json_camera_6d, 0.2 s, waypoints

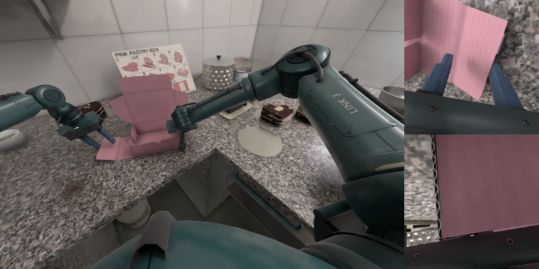R -93 -28 606, -18 8 98, -96 18 -20, 6. L -376 34 521, 29 66 70, -92 39 1, 51. Base. Head -15 42. Camera 411, 0 -74 -67
{"right": {"position": [-0.093, -0.028, 0.606], "rotation": [0.195, 0.980, -0.045, -0.964, 0.183, -0.195], "gripper": 0.006}, "left": {"position": [-0.376, 0.034, 0.521], "rotation": [0.269, 0.643, -0.717, -0.919, 0.393, 0.008], "gripper": 0.051}, "base": [0.000, 0.000, 0.000], "head": [-0.264, 0.734]}

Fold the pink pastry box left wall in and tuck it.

{"right": {"position": [-0.093, -0.023, 0.612], "rotation": [0.190, 0.981, -0.036, -0.964, 0.179, -0.195], "gripper": 0.007}, "left": {"position": [-0.358, 0.024, 0.520], "rotation": [0.260, 0.645, -0.718, -0.940, 0.339, -0.036], "gripper": 0.050}, "base": [0.000, 0.000, 0.000], "head": [-0.266, 0.733]}
